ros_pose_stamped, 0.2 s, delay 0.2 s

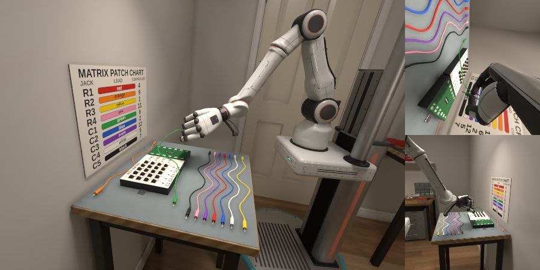R 679 111 121, 85 -20 -49, 24 97 3, 0, tips 25 52 154, 26 77 156, 9 64 89, -15 60 80, -31 59 72. Base. Camera 587 861 413, 0 -94 -34, -100 -3 9
pose: {position: {x: 0.6785, y: 0.1109, z: 0.1205}, orientation: {x: 0.113, y: 0.856, z: -0.048, w: 0.502}}
gripper: {position: 0.0000}
thumb: {thumb_x: 0.0252, thumb_y: 0.0525, thumb_z: 0.1537}
index: {index_x: 0.0264, index_y: 0.0767, index_z: 0.1556}
middle: {middle_x: 0.0095, middle_y: 0.0640, middle_z: 0.0890}
ring: {ring_x: -0.0146, ring_y: 0.0603, ring_z: 0.0796}
little: {little_x: -0.0312, little_y: 0.0593, little_z: 0.0724}
base: {forward: 0.0000, left: 0.0000, turn_left: 0.000}

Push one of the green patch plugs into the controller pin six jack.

pose: {position: {x: 0.6782, y: 0.1114, z: 0.0735}, orientation: {x: 0.112, y: 0.856, z: -0.047, w: 0.502}}
thumb: {thumb_x: 0.0274, thumb_y: 0.0744, thumb_z: 0.1414}
index: {index_x: 0.0309, index_y: 0.0560, index_z: 0.1421}
middle: {middle_x: 0.0095, middle_y: 0.0641, middle_z: 0.0890}
ring: {ring_x: -0.0149, ring_y: 0.0608, ring_z: 0.0794}
little: {little_x: -0.0305, little_y: 0.0592, little_z: 0.0723}
base: {forward: 0.0000, left: 0.0001, turn_left: 0.000}
